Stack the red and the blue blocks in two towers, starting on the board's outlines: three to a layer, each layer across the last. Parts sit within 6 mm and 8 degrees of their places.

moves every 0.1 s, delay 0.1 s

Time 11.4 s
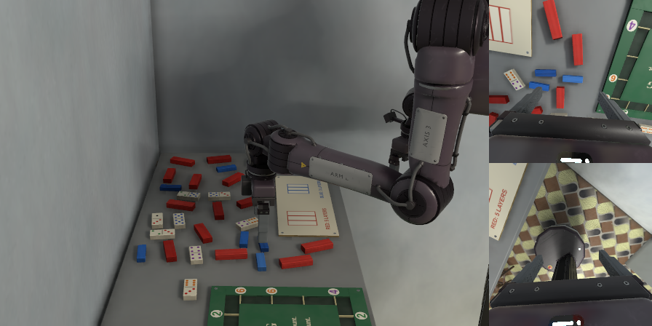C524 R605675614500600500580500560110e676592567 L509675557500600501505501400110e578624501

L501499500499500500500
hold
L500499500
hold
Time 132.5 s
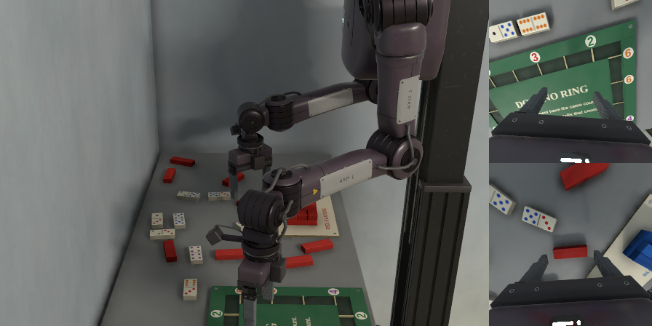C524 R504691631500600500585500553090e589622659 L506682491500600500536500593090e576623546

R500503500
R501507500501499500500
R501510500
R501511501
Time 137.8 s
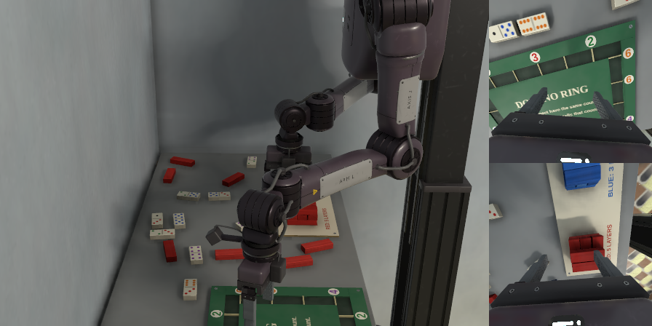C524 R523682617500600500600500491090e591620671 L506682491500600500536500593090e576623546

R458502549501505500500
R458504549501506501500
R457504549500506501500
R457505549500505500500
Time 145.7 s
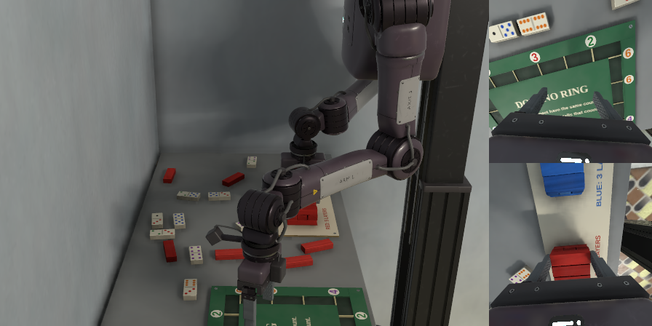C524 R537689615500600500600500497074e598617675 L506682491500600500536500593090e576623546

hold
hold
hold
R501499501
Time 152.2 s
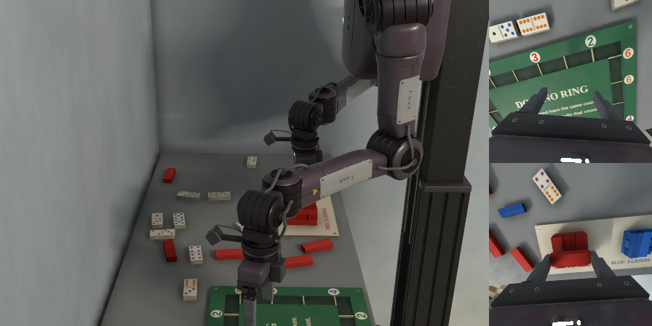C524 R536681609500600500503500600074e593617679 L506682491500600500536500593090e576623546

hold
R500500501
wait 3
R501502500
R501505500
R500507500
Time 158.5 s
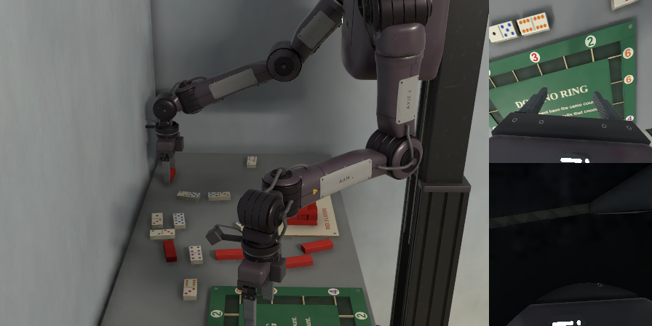C524 R445698673500600500508500600074e528607664 L506682491500600500536500593090e576623546

R502495500500500500490
R502489499
R506481496
R512475492
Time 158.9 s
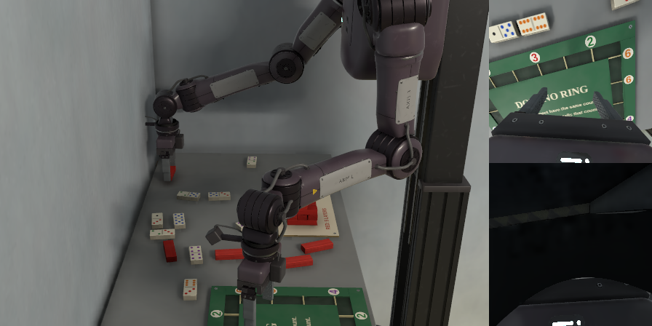C524 R446693672500600500508500600074e532610663 L506682491500600500536500593090e576623546

R524478484
R536484476500499500500
R544489469
R548491465
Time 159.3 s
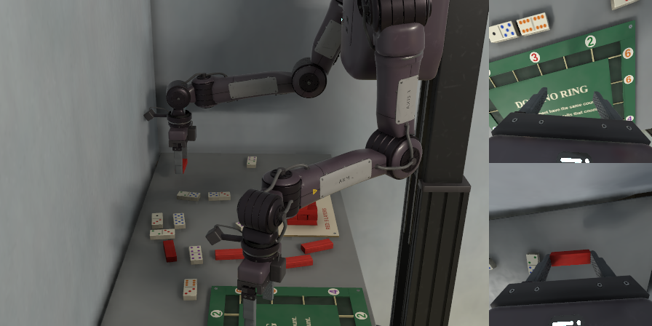C524 R457686664500600500507500600074e544618660 L506682491500600500536500593090e576623546

R550492464500499499500
R551493464
R551493464500499500500
R550493464
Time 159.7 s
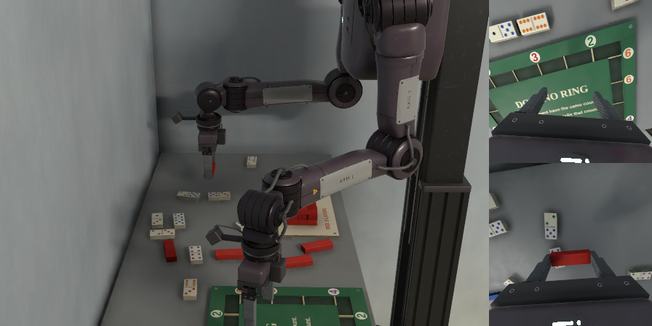C524 R479682647500600500506500600074e566623655 L506682491500600500536500593090e576623546

R550493464
R550493465499499499500
R549494465
R549496465500499500500
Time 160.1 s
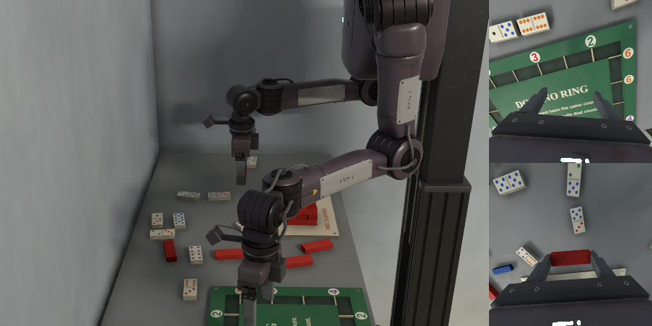C524 R503679629500600500505500600074e588622660 L506682491500600500536500593090e576623546

R549498465500499500500
R547500466
R541501470499499499500
R533501477
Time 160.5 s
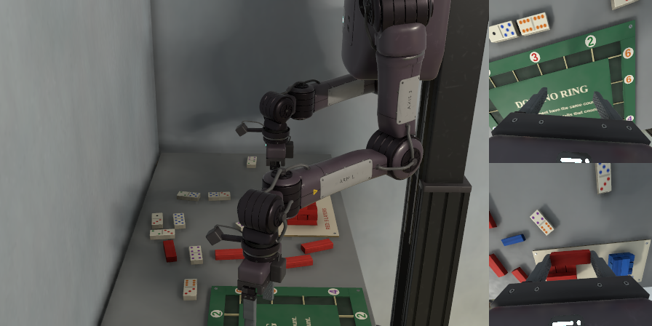C524 R523679613500600500504500600074e593620671 L506682491500600500536500593090e576623546

R521500485500499500500
R510500493
R504500498
hold
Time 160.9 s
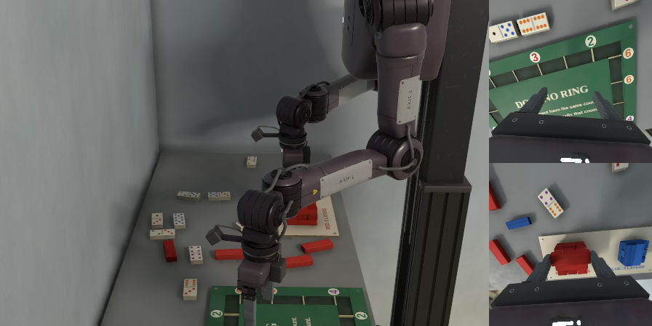C524 R529679609500600500503500600074e592619674 L506682491500600500536500593090e576623546

hold
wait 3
R500500501
hold
R500500501
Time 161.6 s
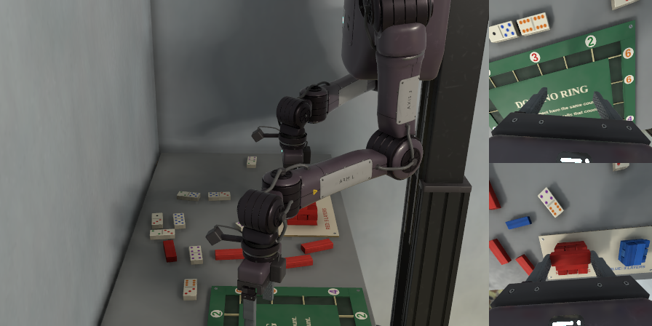C524 R529679609500600500503500600074e592619674 L506682491500600500536500593090e576623546

hold
hold
R501502501
R501506501
R502509501
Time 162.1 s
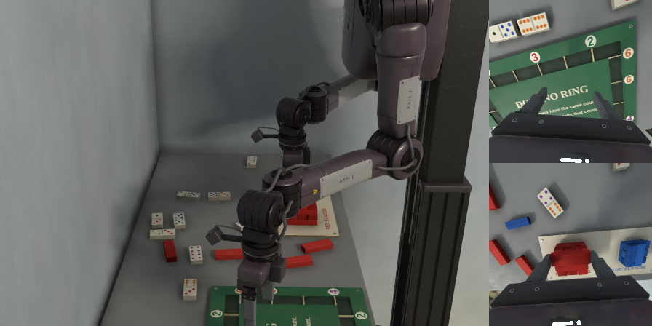C524 R529680609500600500503500600074e592619674 L506682491500600500536500593090e576623546

R502510501
R503509501
R503507500
hold
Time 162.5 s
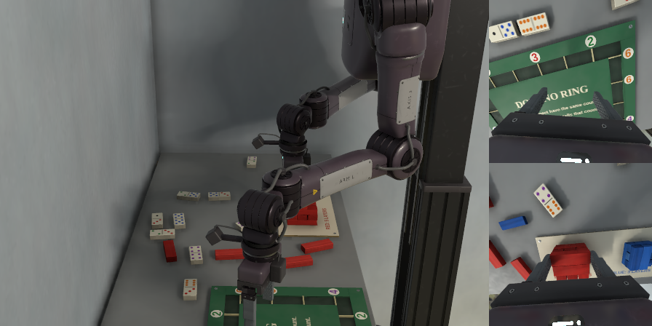C524 R530684609500600500503500600074e592619674 L506682491500600500536500593090e576623546

R501501501500500500516
hold
R501500500
hold
hold
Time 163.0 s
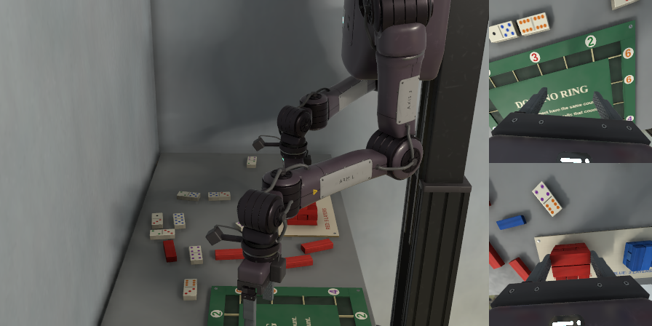C524 R530685609500600500503500600081e592619674 L506682491500600500536500593090e576623546

hold
hold
R501497501
R501493500
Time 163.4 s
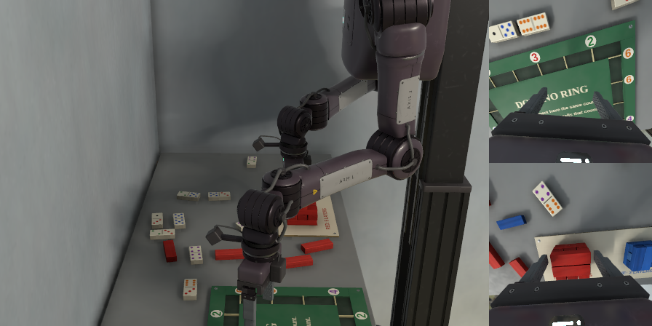C524 R530684609500600500503500600090e592619674 L506682491500600500536500593090e576623546

R498488496
R495484491500499500485
R489487480500497500500
R483493470500496500500
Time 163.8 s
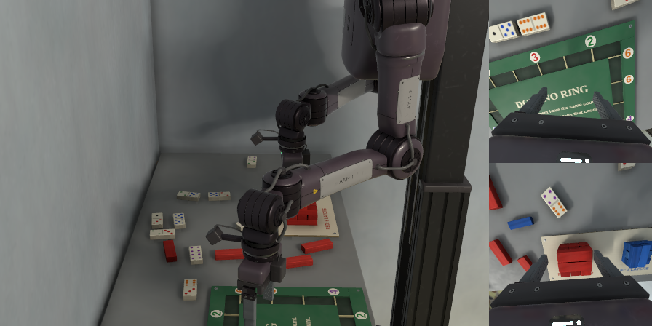C524 R528679606500600500502500600090e590620673 L506682491500600500536500593090e576623546

R478500463500495500500
R476507459499494500500
R476516460499494500500
R479522463499495501500
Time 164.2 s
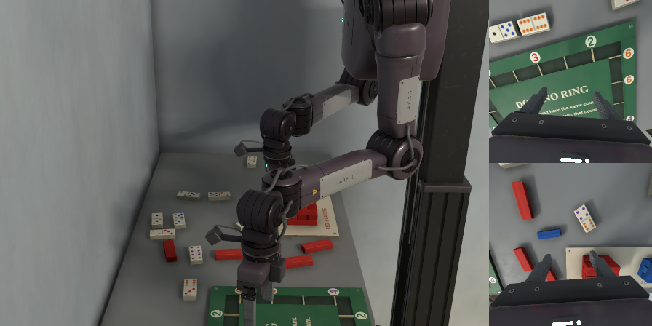C524 R516683587501600500492500600075e574624655 L506682491500600500536500593090e576623546

R484522472500497501500
R490518483500498500500
R496511492
hold
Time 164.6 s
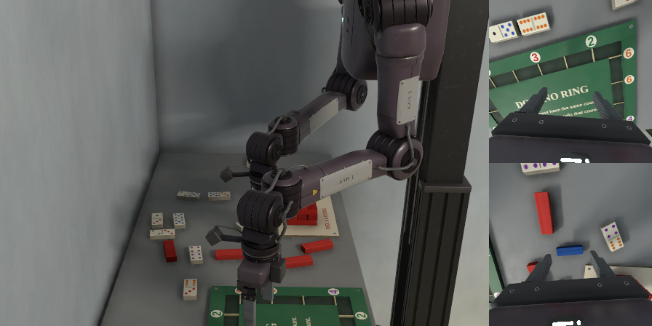C524 R510691577501600501489499599075e567623647 L506682491500600500536500593090e576623546

hold
hold
hold
R501503501
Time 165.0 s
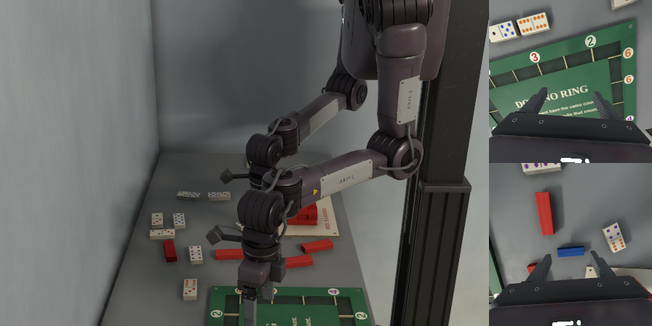C524 R511691577500600500489500599075e567623647 L506682491500600500536500593090e576623546

R501507501
R501510501
R502511501
R502510501e496500502
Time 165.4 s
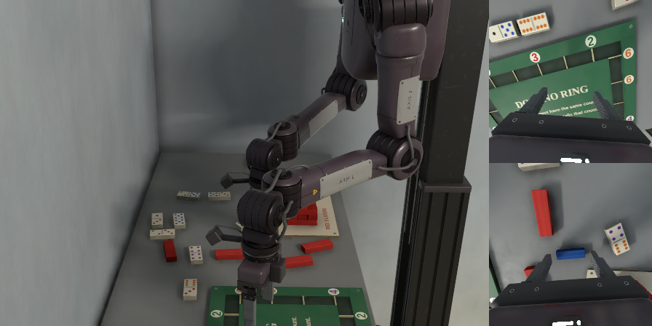C524 R511695578501600500489500599075e567623647 L506682491500600500536500593090e576623546

R501508501499500501483
R500505502
R501502501500500500460
R501500501500500500460
